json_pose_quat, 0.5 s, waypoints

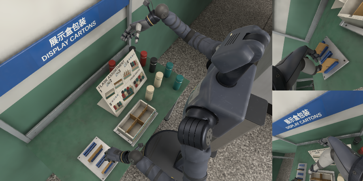R 556 -126 1348, 4 86 -51, 89 -26 -37, 96, tips 15 -12 123, 21 106 124, 4 106 125, -13 107 122, -28 104 102. L 370 395 924, 15 40 -91, -98 18 -9, 14, tips 15 -32 124, 24 -61 125, 6 -62 125, -10 -40 66, -22 -39 59. Base. Camera 178 531 2024, 23 -48 -85, -87 -49 4
{"right": {"position": [0.556, -0.126, 1.348], "rotation": [0.412, -0.745, -0.448, -0.273], "gripper": 0.096, "thumb": [0.015, -0.012, 0.123], "index": [0.021, 0.106, 0.124], "middle": [0.004, 0.106, 0.125], "ring": [-0.013, 0.107, 0.122], "little": [-0.028, 0.104, 0.102]}, "left": {"position": [0.370, 0.395, 0.924], "rotation": [0.192, -0.634, 0.742, 0.103], "gripper": 0.014, "thumb": [0.015, -0.032, 0.124], "index": [0.024, -0.061, 0.125], "middle": [0.006, -0.062, 0.125], "ring": [-0.010, -0.040, 0.066], "little": [-0.022, -0.039, 0.059]}, "base": [0.000, 0.000, 0.000]}

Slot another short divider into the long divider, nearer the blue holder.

{"right": {"position": [0.556, -0.127, 1.348]}, "left": {"position": [0.370, 0.398, 0.917], "rotation": [0.192, -0.636, 0.740, 0.103], "index": [0.024, -0.062, 0.125], "ring": [-0.010, -0.040, 0.065], "little": [-0.021, -0.040, 0.059]}}
